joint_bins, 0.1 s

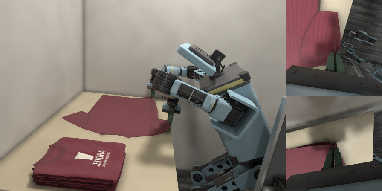R joints 132 63 -106 80 -85 83 -83, 557 -479 46, 0 -1 -100, -99 -16 0, 4. L joints 142 8 -110 117 -79 67 22, 359 -12 47, 0 0 -100, -99 -16 -1, 3. Torso joints 334. Base. Camera 290 1244 617, 19 -93 -31, -97 -23 9

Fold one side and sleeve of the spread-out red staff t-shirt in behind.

128 128 128 127 128 128 128 14 128 128 128 128 128 128 128 2 128 125 127 128
